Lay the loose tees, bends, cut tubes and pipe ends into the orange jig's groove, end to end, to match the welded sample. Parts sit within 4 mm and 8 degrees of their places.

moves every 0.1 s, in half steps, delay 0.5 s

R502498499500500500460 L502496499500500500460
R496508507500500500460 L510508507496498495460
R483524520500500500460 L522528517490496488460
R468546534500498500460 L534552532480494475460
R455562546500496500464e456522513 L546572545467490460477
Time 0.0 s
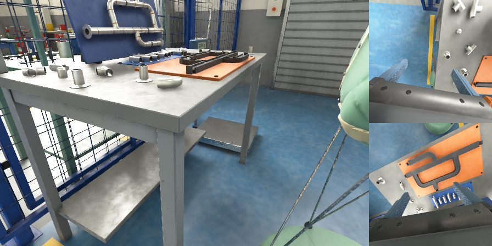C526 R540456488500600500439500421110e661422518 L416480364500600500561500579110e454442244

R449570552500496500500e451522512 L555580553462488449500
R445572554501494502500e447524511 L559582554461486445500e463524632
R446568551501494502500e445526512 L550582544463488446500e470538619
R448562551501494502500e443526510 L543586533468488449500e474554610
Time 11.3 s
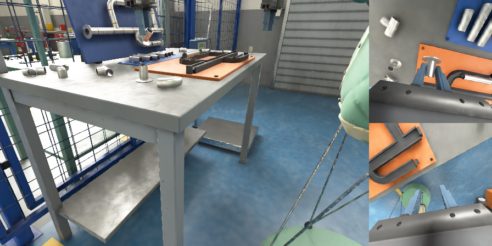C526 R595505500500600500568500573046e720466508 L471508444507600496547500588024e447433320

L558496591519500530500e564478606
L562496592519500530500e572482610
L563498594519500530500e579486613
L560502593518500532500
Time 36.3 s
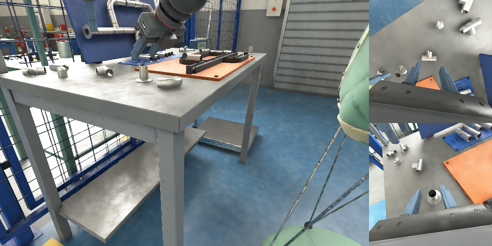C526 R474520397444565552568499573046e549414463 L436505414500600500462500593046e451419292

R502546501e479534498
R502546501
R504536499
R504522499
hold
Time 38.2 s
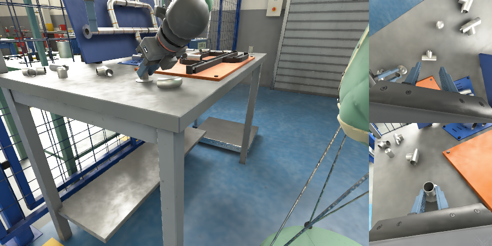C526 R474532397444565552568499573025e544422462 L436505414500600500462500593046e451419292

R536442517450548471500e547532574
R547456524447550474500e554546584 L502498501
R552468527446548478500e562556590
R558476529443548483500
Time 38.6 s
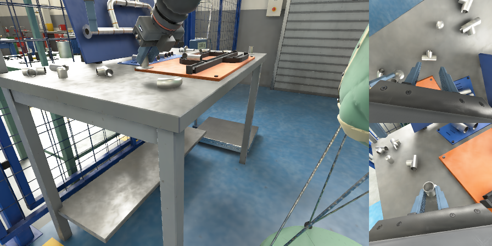C526 R475519398460577550578500563025e551417468 L436505414500600500462500593046e451419292

R562486528442548488500
R563494530441548492500
R563500530439550497500
R561506530441548505500
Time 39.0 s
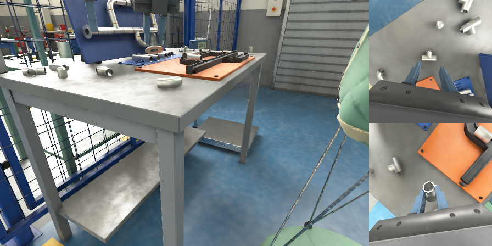C526 R482511402488594530593500536025e559421480 L436505414501600500462500593046e451419292

R561512530442548509500
R558520527444548514500
R553530524444546516500e646606559
R539538518459536516500
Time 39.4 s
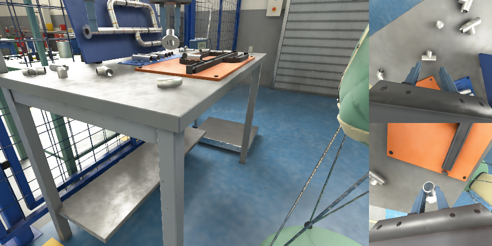C526 R494508408500600491600500502025e577434501 L436505414500600500462500593046e451419292

R526542511472526512500
R513530502485512506500
hold
hold
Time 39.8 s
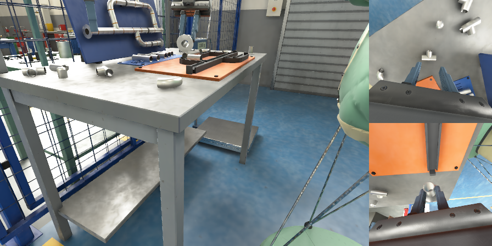C526 R506512414484588455595501467025e606453520 L436505414500600500462500593046e451419291

hold
hold
hold
R501498498
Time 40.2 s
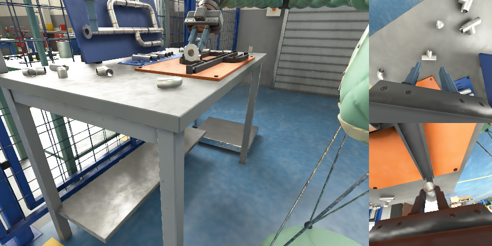C526 R510519417470577443588500453025e624466526 L436505414500600500462500593046e451419291

R499498496
hold
hold
hold
R502510499
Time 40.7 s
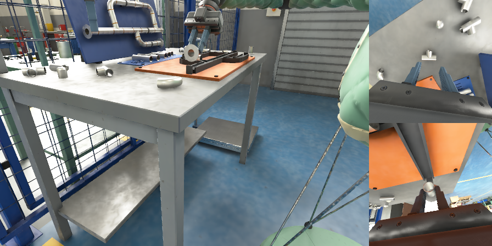C526 R510519417470577443588500453025e624467526 L436505414500600500462500593046e451419291

R502524499
R501532498
R501530498
R501524496
R501516498
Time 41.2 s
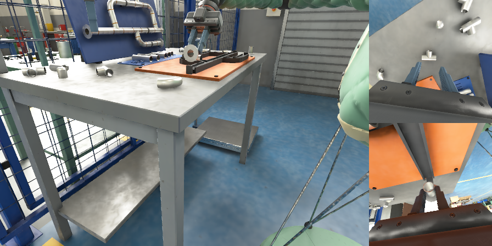C526 R510519416470577443589500453025e624467526 L436505414500600500462500593046e451419291

R501508498
hold
hold
hold
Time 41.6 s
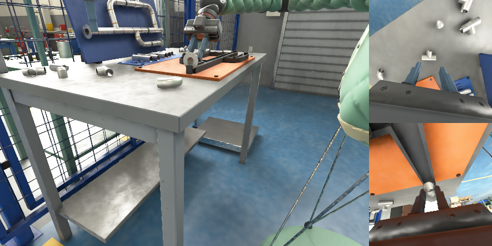C526 R510526416471577443589499453025e623471526 L436505414500600500462500593046e451419291

R502498499500500500510
hold
hold
hold
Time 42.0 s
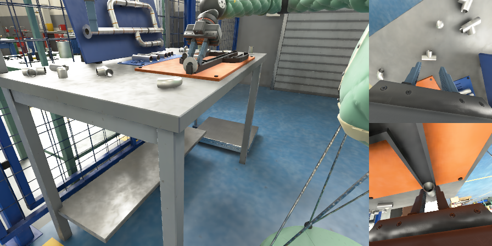C526 R510528416470577443588500453025e623471526 L436505414500600500462500593046e451419291

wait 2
R501484498 L512496492
R501462498 L532496480
R503432503502498499500 L554496463
R503408512504494499500e499458498 L575496449e503496468
R506404527510486497511 L586496444e506492465
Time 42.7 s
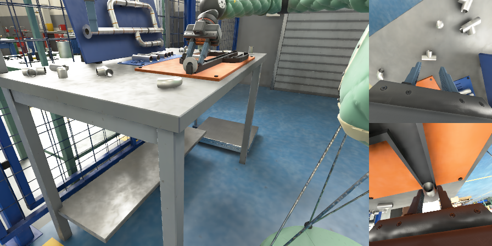C526 R510528416470577443588500453035e623471526 L436505414500600500462500593046e451419291

R511414551513480494500 L590496443e507494467
R515432575514474492500 L590498443e506496465
R517450595517472493500 L590498443e505496467
R521472602517472495500 L588498443e506498469
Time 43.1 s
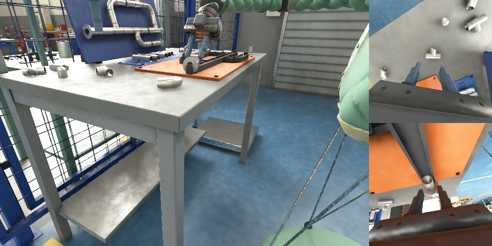C526 R510521416471577443589500454035e623468526 L442505411500600500462500593046e451419287

R523486608517472495500 L591502442e504502472
R523494608517472495500 L588512443e504502478
R522496610520472496500 L584526444
R522500610520472498500 L575544451
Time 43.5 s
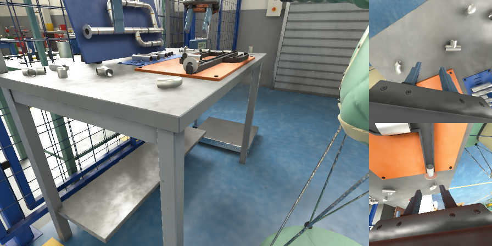C526 R511503426481582447594500466046e626459526 L461505399500600501462499593046e454416277

R522500612520472498500 L563566459e474556505
R522500612520472498500 L542574473e468564513
R520502613521470500500 L522568483
R522502610521470502500 L508542493
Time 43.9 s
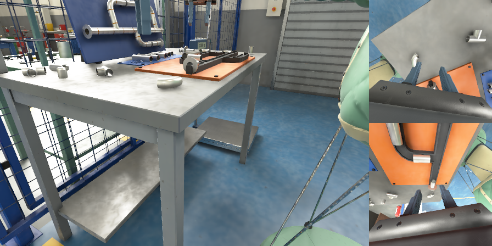C526 R515499449494589454599500486046e633457527 L479506388500600500462500593046e456415269

R525500614521470502500 L505518496
R524498612520472505500e516496499
R522500612520472505500
R522500612521472506500
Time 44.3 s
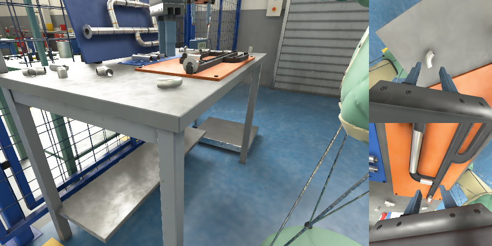C526 R519499475503595468600500509046e639456527 L493521380500600500462500593046e452424268

R522502612521472506500
R522506610519474507500
R521510608517474508500
R519516594512480507500e513508500
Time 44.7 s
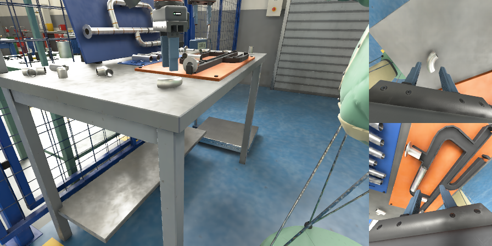C526 R522499495506598480596500527046e644455527 L494525379500600500462500593046e451426269

R514522569507490504500
R507520540504496501500
R504510515
R501500502
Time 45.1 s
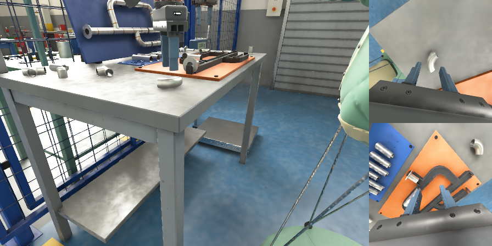C526 R526500522503600495588500548046e652457528 L494525379500600500462500593046e451426269

R501496498502500501500
hold
hold
hold
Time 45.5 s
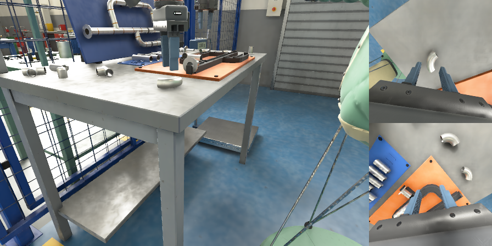C526 R529504535501600499584500554046e655458528 L494525379500600500462500593046e451426268

L499500498
R497496497 L497500497
hold
hold
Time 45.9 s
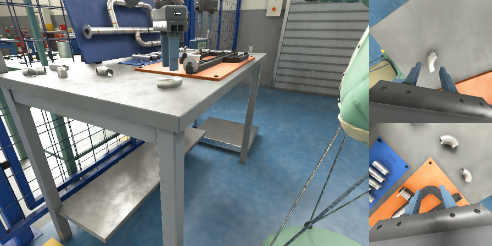C526 R529505535500600500584500555046e655458528 L494525379500600500462500593046e451426269

hold
L501512498500496500500
L504528499500492500500
L502538499
L501538498e485534519
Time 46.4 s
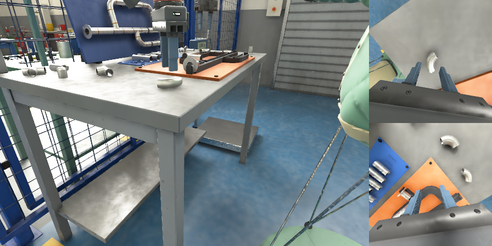C526 R528505535500600500584500555046e655458528 L493525379500600500462500593046e451426268

L501528496e484542511
L501518496e487538506
Le492528507
hold
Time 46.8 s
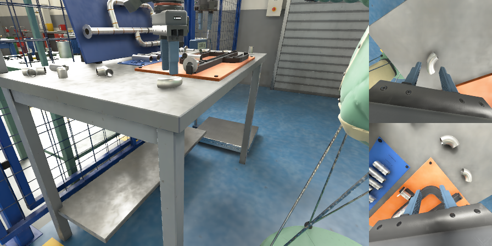C526 R529505535500600500584500555046e655458528 L494528379500600500460500591046e450427270

hold
R501496498 L501500498500500500460
L499500498500500500460
L499498498500500500460
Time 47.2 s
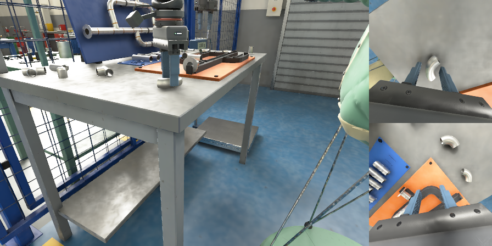C526 R528505535500600500584500555046e655458528 L494535379500600500459500591046e448434271

L499498498500500500462
hold
hold
hold
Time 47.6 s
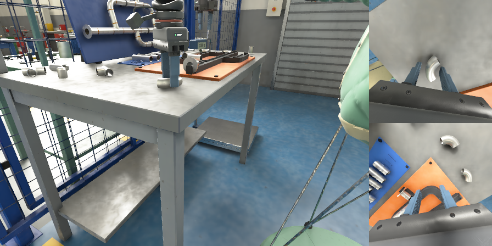C526 R528505535500600500584500555046e655458528 L494535379500600500459500591046e447435270

hold
L501472498
L502444501500504500500
L504418520500522500500e509466510
L506408542500540500500e510456535
L508422571500556500500e504460570
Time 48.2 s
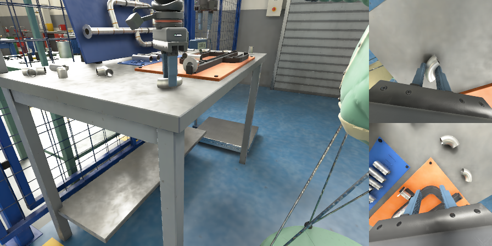C526 R528505535500600500584500555046e655458528 L494535379500600500459500591026e447435271

L511442595500564500500e497472599
L513466609500566500500e493488619
L514484613502566499500e494500623
L513494611502566499500e498508621
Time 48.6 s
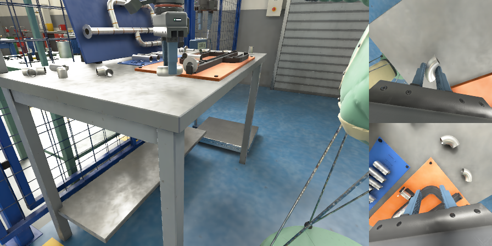C526 R528504535500600500584500555046e655458528 L494525381500600500465500594026e449431270

L512496613502568499500e500516621
L512496611502568501500e503524616
L514498613502568501500e507526619
L515500614502568499500e514528619
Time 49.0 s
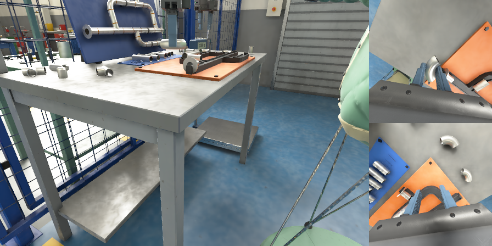C526 R528505535500600500584500555046e655458528 L495513400500600499508501600026e449424288

L512504613502566499500
L511512609502564499500
L511520603502560501500
L508532577502544501500e518542584
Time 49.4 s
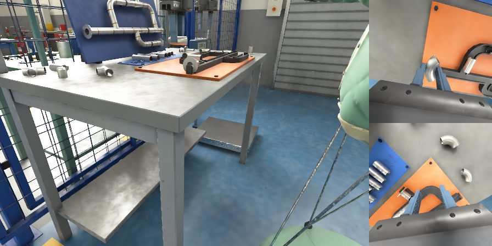C526 R528505535500600500584500555046e655458528 L497512424500600499554501584026e449425311

L505536544502522501500e512534555
L501524518e505526532
hold
hold
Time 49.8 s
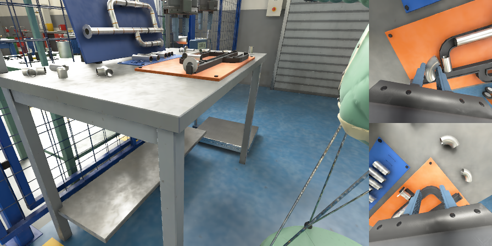C526 R528505535500600500584500555046e655458528 L499513448501600499587500549026e451431334

L499496496500500500500
hold
L499500498
L499512498500502500500
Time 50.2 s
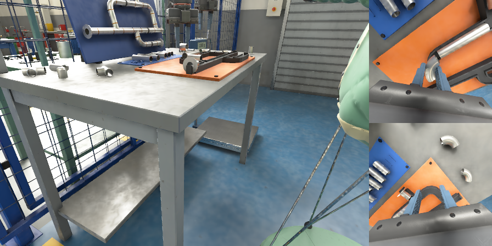C526 R528505535500600500584500555046e655458528 L500520461500600500596500529026e454436346

L499524498
L504530501
L511530501
L513524500
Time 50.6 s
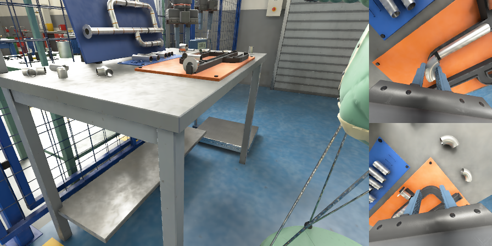C526 R529505535500600500584500555046e655458528 L500520461500600500596500529026e454436346

L508516500
Le504510513
L501500498
hold
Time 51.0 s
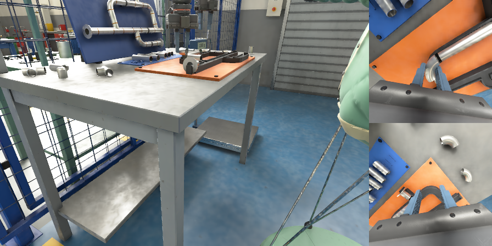C526 R528505535500600500584500555046e655458528 L500525461500600500596500528026e453439347

hold
L501498498500502500510
hold
hold
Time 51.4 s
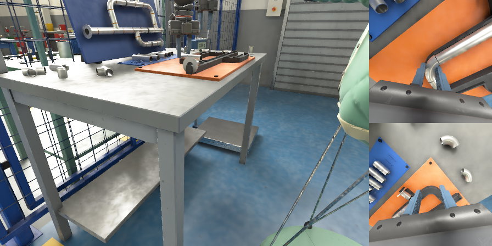C526 R528505535500600500584500555046e655458528 L502529461500600500596500529026e453441349

L501498498
hold
hold
L499484496
L499462496
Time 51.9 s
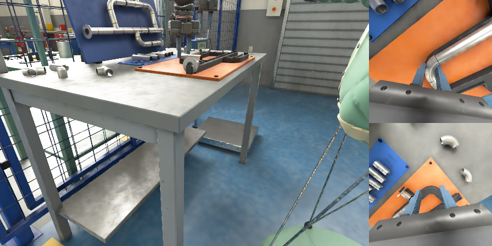C526 R528505535500600500584500555046e655458528 L502529461500600500596500528036e454441349

L494440508500494500500
L483426528500484500500e515474516
L471434550500474500497e522480533
L459452568500468500500e524496547
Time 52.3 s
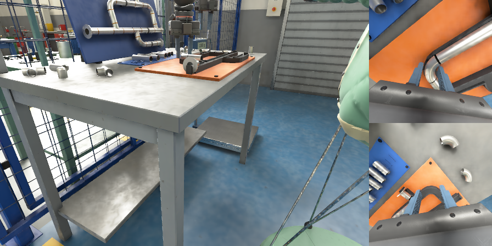C526 R529505535500600500584500555046e655458528 L502529461500600500596500528036e454441349

L451476577500464500500e525514557
L448486580502462499500e529516564
L448492580502462501500e532522568
L449494582502464501500e536526573
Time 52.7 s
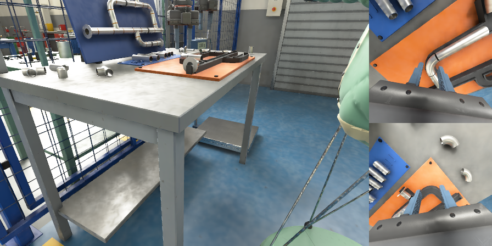C526 R528504535500600500584500555046e655458528 L499517465500600500594500535036e456434350

L451502581501464502500e541530578
L448508580501462502500e544536581
L451520577501462502500e544550581
L453534574502464501500e547558582
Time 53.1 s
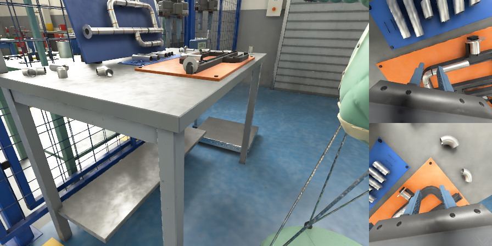C526 R528505535500600500584500555046e655458528 L490513479501600499584500555033e460435358

L463546559502470501500
L478550531502480501500
L489540512502490501500
L498518501
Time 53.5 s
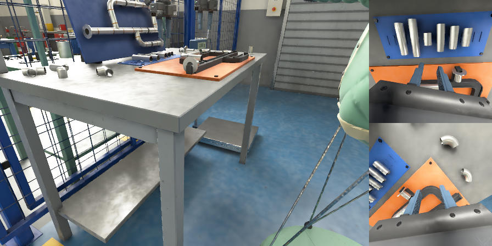C526 R528505535500600500584500555046e655458528 L479513497501600499566500575033e467438371

hold
hold
hold
hold
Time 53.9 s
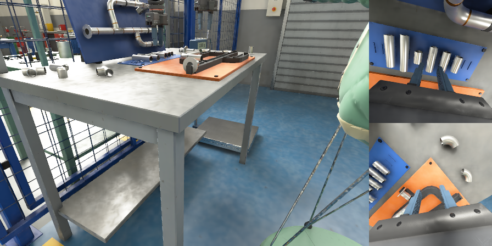C526 R528505535500600500584500555046e655458528 L471522509501600499548500588033e473447382

L501510496500498500500
L503524495
L503532495500498500500
L501532496e512530521
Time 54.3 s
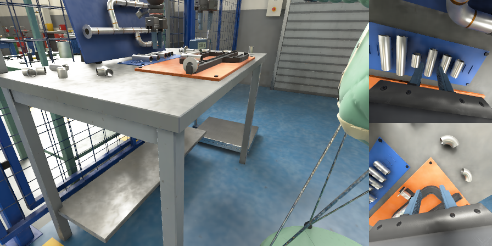C526 R529504535500600500584500555046e655458528 L471525509500600500547500588033e473448383

L501524498
L501514498
hold
hold
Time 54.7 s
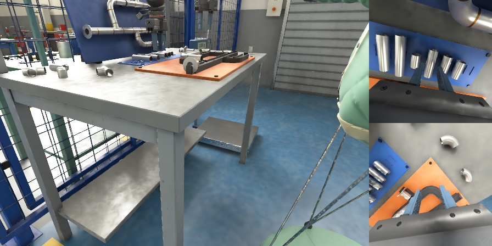C526 R528505535500600500584500555046e655458528 L471529509500600500546500589033e472451383

L499496496500500500467
hold
hold
L501496498
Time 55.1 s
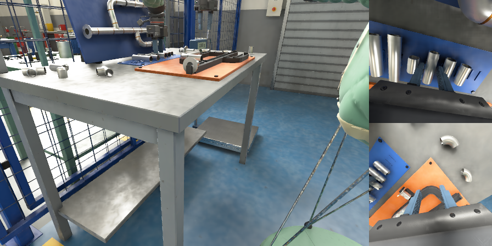C526 R528505535500600500584500555046e655458528 L471534509500600500546500589033e472452384

hold
hold
hold
hold
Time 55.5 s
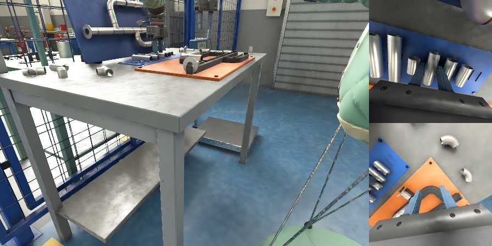C526 R528505535500600500584500555046e655458528 L471534509500600500546500589025e472452384

hold
L501494496
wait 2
L501496498
hold
L501492498
L501472498
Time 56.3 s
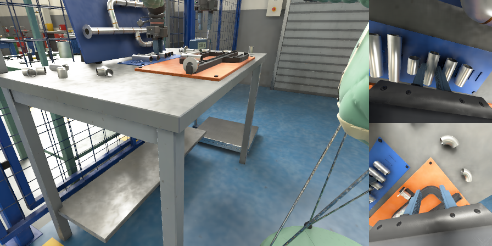C526 R528505535500600500584500555046e655458528 L471534509500600500546500589024e472452384

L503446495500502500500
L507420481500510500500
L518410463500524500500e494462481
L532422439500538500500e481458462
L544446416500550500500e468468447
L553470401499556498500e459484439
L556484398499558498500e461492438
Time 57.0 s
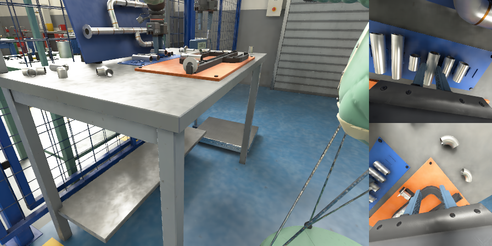C526 R528505535500600500584500555046e655458528 L471529509500600500547500589024e472450383

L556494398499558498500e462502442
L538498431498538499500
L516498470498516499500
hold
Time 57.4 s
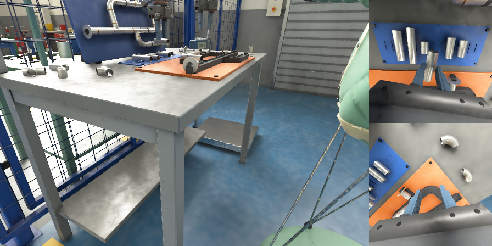C526 R529504535500600500584500555046e655458528 L478514498500600500567500574025e467439372

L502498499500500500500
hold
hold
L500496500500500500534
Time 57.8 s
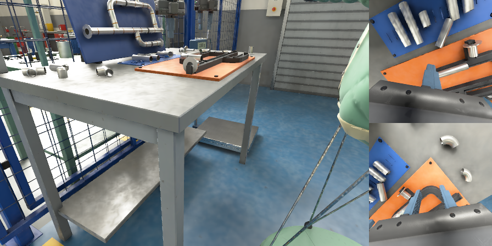C526 R529504535500600500584500555046e655458528 L488512480500600501589500545000e459435357

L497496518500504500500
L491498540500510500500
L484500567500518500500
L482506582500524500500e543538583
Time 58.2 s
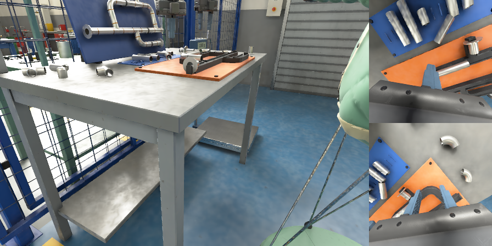C526 R528505535500600500584500555046e655458528 L489512480500600500590500544000e459435357

L484528580500526500500
L485548565502526501500
L490558538502520501500
L494550516502512501500
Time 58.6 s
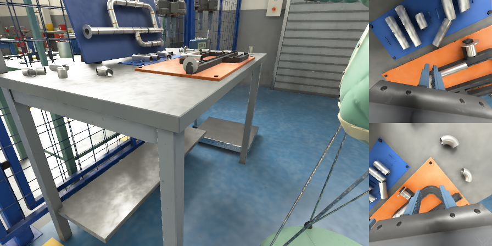C526 R528504535500600500584500555046e655458528 L488512484500600500591500540018e461437361

R501496496 L499528502
L499506496501502502500
L501498496
hold
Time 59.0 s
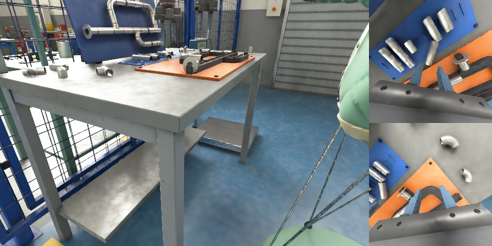C526 R528505535500600500584500555046e655458528 L484518500500600499597500523034e467444375

hold
hold
hold
L499498496
